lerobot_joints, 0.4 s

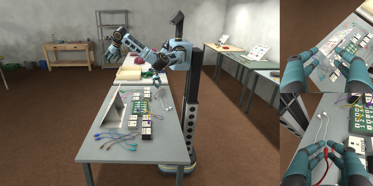R joints 7 83 -65 114 118 -39 -21, 208 -232 144, -17 67 -73, 97 24 -1, 3, tips 19 -10 131, 19 9 131, -19 11 132, -19 -13 132. L joints 86 57 -46 71 -88 99 -119, 575 361 594, 39 -40 -83, -71 -70 0, 40, tips 19 28 131, 19 -28 131, -19 -28 131, -19 28 131. Torso joints 902. Base. Camera 322 1536 888, 5 -90 -43, -100 -4 -2
{"right_j1.pos": 7.1, "right_j2.pos": 83.4, "right_j3.pos": -64.5, "right_j4.pos": 113.9, "right_j5.pos": 117.6, "right_j6.pos": -39.4, "right_j7.pos": -20.7, "right_grip.pos": 2, "right_thumb_x.pos": 18.6, "right_thumb_y.pos": -9.7, "right_thumb_z.pos": 130.9, "right_index_x.pos": 18.6, "right_index_y.pos": 9.2, "right_index_z.pos": 131.5, "right_middle_x.pos": -18.6, "right_middle_y.pos": 10.9, "right_middle_z.pos": 131.6, "right_ring_x.pos": -18.6, "right_ring_y.pos": -12.7, "right_ring_z.pos": 131.7, "left_j1.pos": 86.4, "left_j2.pos": 56.8, "left_j3.pos": -46.0, "left_j4.pos": 71.2, "left_j5.pos": -87.7, "left_j6.pos": 99.0, "left_j7.pos": -119.4, "left_grip.pos": 36, "left_thumb_x.pos": 18.6, "left_thumb_y.pos": 28.3, "left_thumb_z.pos": 131.3, "left_index_x.pos": 18.6, "left_index_y.pos": -28.1, "left_index_z.pos": 131.4, "left_middle_x.pos": -18.6, "left_middle_y.pos": -27.9, "left_middle_z.pos": 131.0, "left_ring_x.pos": -18.6, "left_ring_y.pos": 27.9, "left_ring_z.pos": 130.8, "t1.pos": 902.4, "forward.pos": 0.0, "left.pos": 0.0, "turn_left.pos": 0.0}

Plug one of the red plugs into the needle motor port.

{"right_j1.pos": 12.9, "right_j2.pos": 89.8, "right_j3.pos": -60.7, "right_j4.pos": 136.6, "right_j5.pos": 64.6, "right_j6.pos": -49.5, "right_j7.pos": 40.0, "right_grip.pos": 2, "right_thumb_x.pos": 18.6, "right_thumb_y.pos": -9.6, "right_thumb_z.pos": 131.2, "right_index_x.pos": 18.6, "right_index_y.pos": 9.3, "right_index_z.pos": 131.5, "right_middle_x.pos": -18.6, "right_middle_y.pos": -6.6, "right_middle_z.pos": 122.9, "right_ring_x.pos": -18.6, "right_ring_y.pos": 6.6, "right_ring_z.pos": 123.8, "left_j1.pos": 86.4, "left_j2.pos": 56.7, "left_j3.pos": -46.0, "left_j4.pos": 71.1, "left_j5.pos": -87.7, "left_j6.pos": 99.0, "left_j7.pos": -119.4, "left_grip.pos": 36, "left_thumb_x.pos": 18.6, "left_thumb_y.pos": 28.3, "left_thumb_z.pos": 131.3, "left_index_x.pos": 18.6, "left_index_y.pos": -28.1, "left_index_z.pos": 131.4, "left_middle_x.pos": -18.6, "left_middle_y.pos": -27.8, "left_middle_z.pos": 131.4, "left_ring_x.pos": -18.6, "left_ring_y.pos": 27.6, "left_ring_z.pos": 131.0, "t1.pos": 902.3, "forward.pos": 0.0, "left.pos": -0.1, "turn_left.pos": 0.0}
